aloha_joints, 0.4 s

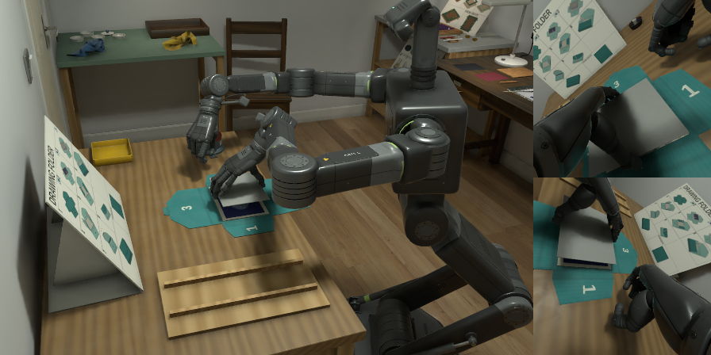R joints 89 19 -76 58 103 -69 -44, 610 -34 48, 0 0 -100, 19 98 0, 17, tips 17 24 106, 17 69 108, 6 44 74, -10 40 66, -22 39 60. L joints 94 31 -91 114 51 -98 105, 495 105 39, 2 -2 -100, -91 -41 -1, 96, tips 15 23 117, 21 -116 119, 4 -115 121, -13 -116 117, -28 -105 102. Torso joints 232. Base. Camera 294 1321 783, 9 -86 -50, -99 -11 2
[1.636, 0.548, -1.581, 1.987, 0.893, -1.714, 1.828, 1.00, 0.015, 0.023, 0.117, 0.021, -0.116, 0.119, 0.004, -0.115, 0.121, -0.013, -0.116, 0.117, -0.028, -0.105, 0.102, 1.545, 0.325, -1.323, 1.012, 1.800, -1.200, -0.776, 0.18, 0.017, 0.024, 0.106, 0.017, 0.069, 0.108, 0.006, 0.044, 0.074, -0.010, 0.040, 0.066, -0.022, 0.039, 0.060, 0.232, 0.000, 0.000, 0.000]

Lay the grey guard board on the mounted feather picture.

[1.599, 0.547, -1.603, 1.976, 0.850, -1.689, 1.836, 1.00, 0.015, 0.022, 0.117, 0.021, -0.112, 0.121, 0.004, -0.113, 0.121, -0.013, -0.114, 0.117, -0.028, -0.106, 0.100, 1.545, 0.325, -1.323, 1.012, 1.800, -1.200, -0.776, 0.18, 0.017, 0.024, 0.106, 0.017, 0.069, 0.107, 0.006, 0.044, 0.074, -0.010, 0.040, 0.067, -0.021, 0.039, 0.060, 0.232, 0.000, 0.000, 0.000]
